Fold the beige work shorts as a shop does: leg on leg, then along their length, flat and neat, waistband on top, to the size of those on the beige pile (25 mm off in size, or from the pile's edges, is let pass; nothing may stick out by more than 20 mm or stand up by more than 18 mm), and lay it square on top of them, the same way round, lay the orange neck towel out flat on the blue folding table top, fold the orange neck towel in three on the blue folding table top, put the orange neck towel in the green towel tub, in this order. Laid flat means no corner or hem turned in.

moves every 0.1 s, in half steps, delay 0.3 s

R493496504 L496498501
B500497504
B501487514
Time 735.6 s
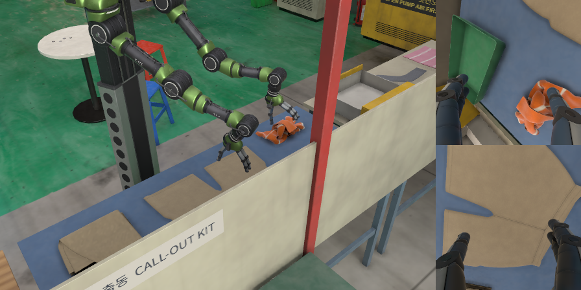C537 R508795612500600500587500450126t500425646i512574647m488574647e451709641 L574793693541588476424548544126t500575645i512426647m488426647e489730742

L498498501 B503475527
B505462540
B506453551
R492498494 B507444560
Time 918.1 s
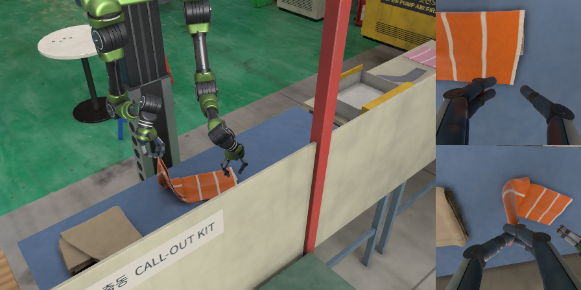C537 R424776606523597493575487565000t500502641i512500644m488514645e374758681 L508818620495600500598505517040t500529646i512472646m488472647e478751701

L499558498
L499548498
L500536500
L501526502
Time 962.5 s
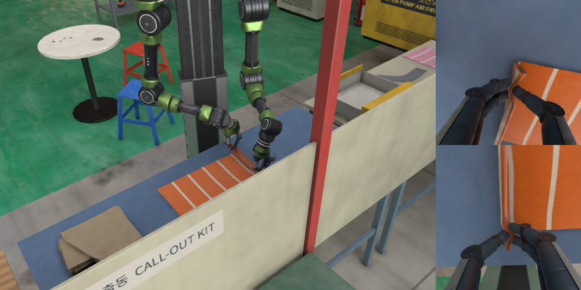C537 R510823680509600503418510444000t500494645i512508646m488509646e411748697 L542823633508599511423513438000t500514644i512497646m488497645e535750721

R450488470504498491500 L447488465509500494500
R452490468504500491500 L447490465509500494500
R450496470506500490500 L446494463506500492500
R452498469506500490500 L447496465506500492500
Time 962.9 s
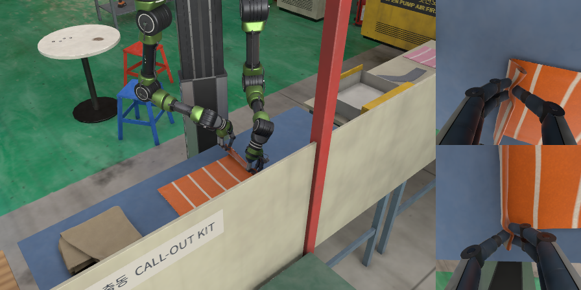C537 R502819675516598507419517444000t500494645i512508646m488509646e406746705 L533819627512598516424520438000t500514644i512497646m488497645e536750714

R450502470506500490500 L447502465506500492500
R450506470506500492500 L447504465506502492500
R450510470506500492500 L449508464506502492500
R453512471506498492500 L449512466504502493500
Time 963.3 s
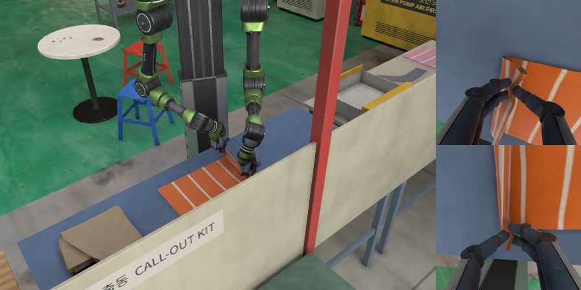C537 R494818669522597510420523444000t500494645i512508646m488509646e407745712 L525818621517597520425526439000t500513644i512497646m488497645e535750705

R455516471506498492500 L452514468504500493500
R457520472506500492500 L452518469504500493500
R458524474506500492500 L455520471506500492500
R460526476508500492500 L457524472506500492500
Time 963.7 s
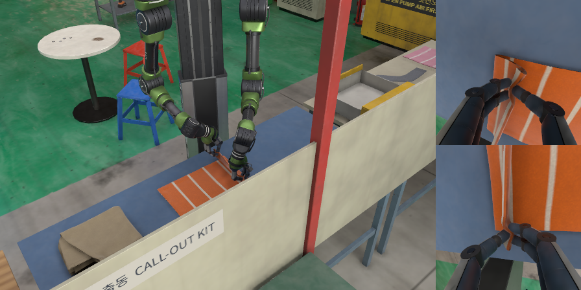C537 R486820664526596513422529445000t500494645i512508646m488509646e412745716 L517820615521595523425531441000t500513644i512497646m488497646e533748696

R463528477508498492500 L460528474506500492500
R465530478506500492500 L462530475506500492500
R468532480506500492500 L465532476504500493500
R471534483506500492500 L469532479504502493500
